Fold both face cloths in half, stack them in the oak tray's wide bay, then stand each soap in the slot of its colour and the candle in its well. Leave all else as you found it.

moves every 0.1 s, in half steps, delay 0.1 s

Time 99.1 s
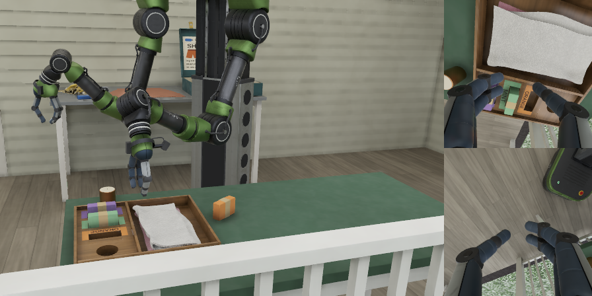C517 R335592648500600500599500490023t500480645i512519647m488519647e411592678 L450610527496600500549502413045t500532645i512469647m488469646e498586602

L639502557502472496500
L639502557500472496500
L639500557500472496500
L639502557500470496500
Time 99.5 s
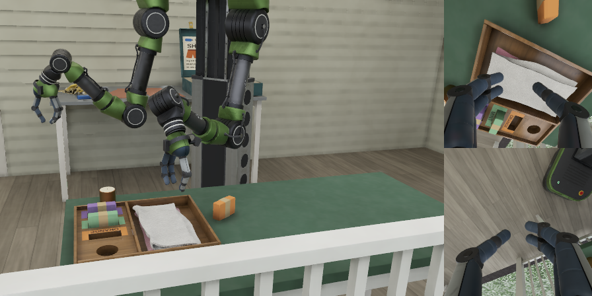C517 R335592648500600500599500490023t500480645i512519647m488519647e411592678 L474611537498600500562502422046t500532645i512469647m488469646e511592613

L635504557500470496500
L627510553500472496500
L611518546502478496500
L576530530502486498500
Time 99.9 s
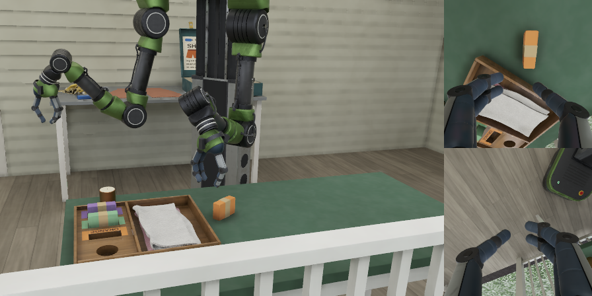C517 R335592648500600500599500490023t500480645i512519647m488519647e411591678 L497611546499600500575500434046t500532645i512469647m488469646e521594626

L541538516
L514532505
hold
hold
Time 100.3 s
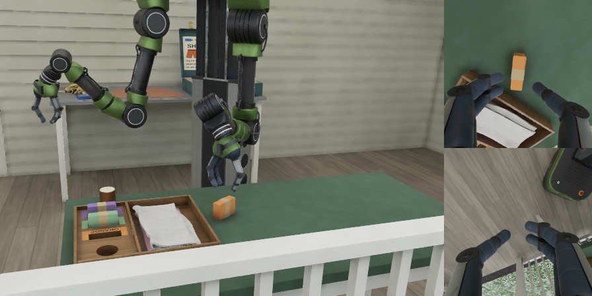C517 R335592648500600500599500490023t500480645i512519647m488519647e411591678 L507617550500600500579501438046t500532645i512469647m488469646e525594634

hold
hold
L502518504
L502536504500502500500
L502550504
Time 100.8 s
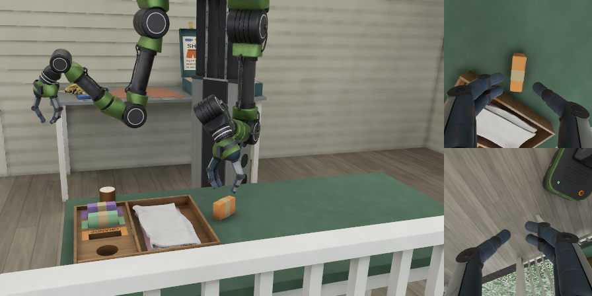C517 R335592648500600500599500490023t500480645i512519647m488519647e411591678 L507618550500600500579500438046t500532645i512469647m488469646e525594634

L500552502
L500552502498500500500
L502546502
L502530502
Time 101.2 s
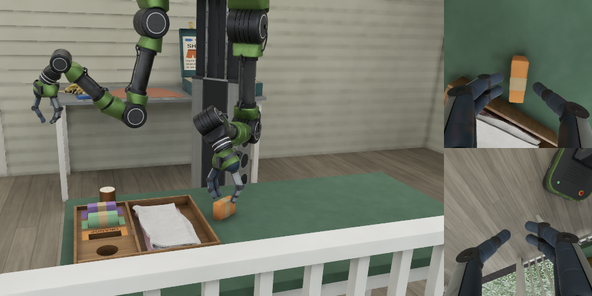C517 R335592648500600500599500490023t500480645i512519647m488519647e411591678 L507627551500600501578500438046t500532645i512469647m488469646e527594637

hold
hold
hold
Lt500496500i500504500m500504500
Li500505500
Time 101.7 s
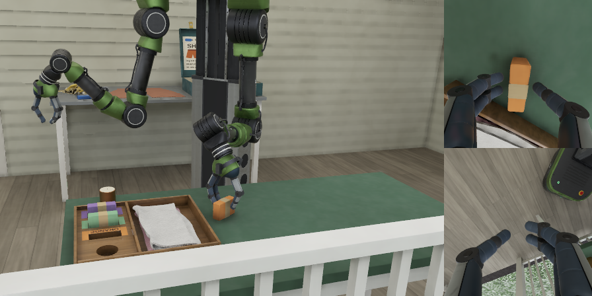C517 R335592648500600500599500490023t500480645i512519647m488519647e411591678 L507631551500600500578500438046t500532645i512469647m488469646e527594639

Lt500495500i500505500m500504500
Lt500495500i500505500m500504500
L502498500t500496500i500505500m500504500
Lt500496500i500505500m500504500
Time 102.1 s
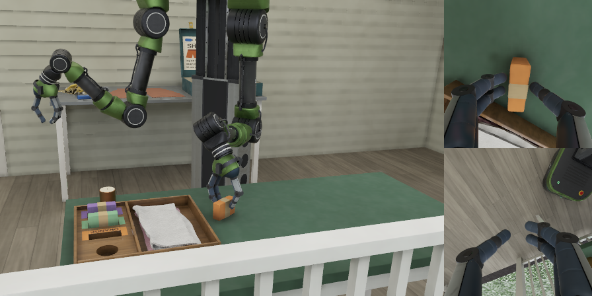C517 R335592648500600500599500490023t500480645i512519647m488519647e411591678 L507631551500600500578500438034t500526645i512475647m488474646e527594639

Lt500496500i500505500m500504500
Lt500496500i500505500m500504500
Lt500496500i500502500m500504500
Lt500501500i500499500m500504500
Lt500499500i500501499m500499500
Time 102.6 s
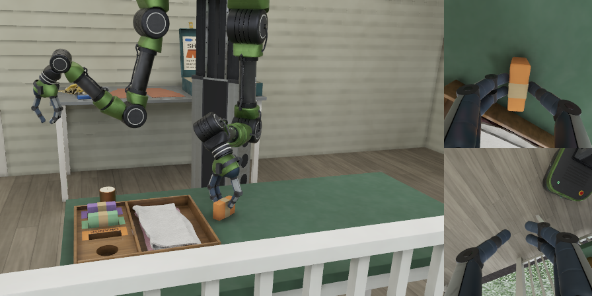C517 R335592648500600500599500490023t500480645i512519647m488519647e411591678 L507631550500600500578500438025t500522645i512479647m488479646e527594639

L502496502t500496499i500505499m500502500
L502478502t500491497i500508498m500504498
L500454500t500490497i500509498m500507498
L490418495m500507498
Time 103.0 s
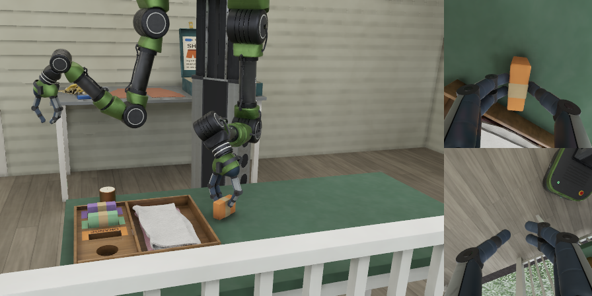C517 R335592648500600500599500490023t500480645i512519647m488519647e411592678 L507629551500600500578500438024t500521645i512480647m488479646e527594639

L473396485500502500500m500507498
L440406463500512500500
L407434441502522500500
L384466426502528500500
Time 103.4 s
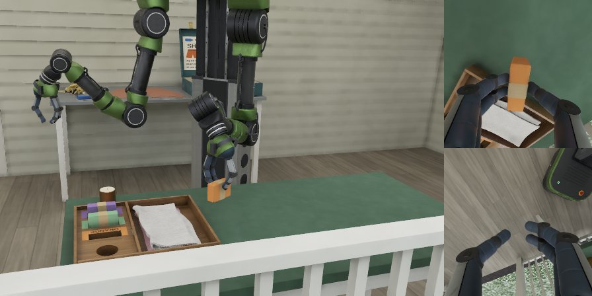C517 R335592648500600500599500490023t500480645i512519647m488519647e411591678 L501613546500600499576499435023t500520645i512480647m488479646e523594630

L374484421500528500500
L372494419500528502500
L370496419498526502500
L372498419500526502500
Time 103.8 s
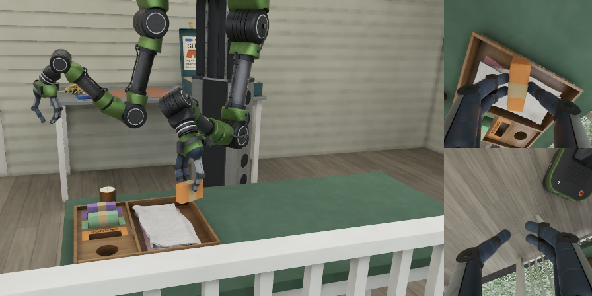C517 R335592648500600500599500490023t500480645i512519647m488519647e411592678 L478611532501600501564500423023t500520645i512480647m488479646e512592613

L370498419498528502500
L372498419498528502500
L372498419498528502500
L372500419498530502500
